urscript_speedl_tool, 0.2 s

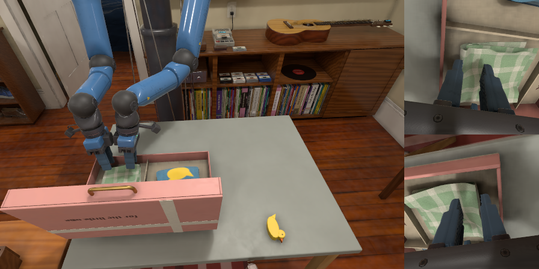R -339 608 521, 10 98 -18, -5 19 98, 26. L -258 607 524, -10 98 -19, 6 -19 -98, 26. Base. Camera 662, -1 68 74, 100 2 0

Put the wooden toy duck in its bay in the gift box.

speedl(in_tool([-0.006, -0.001, -0.039, 0.00, 0.00, 0.00]), a=5) # right
rq_move(183) # right
speedl(in_tool([-0.006, -0.004, -0.034, 0.00, 0.00, 0.00]), a=5) # left
rq_move(184) # left
set_base([0.000, 0.000, 0.00])
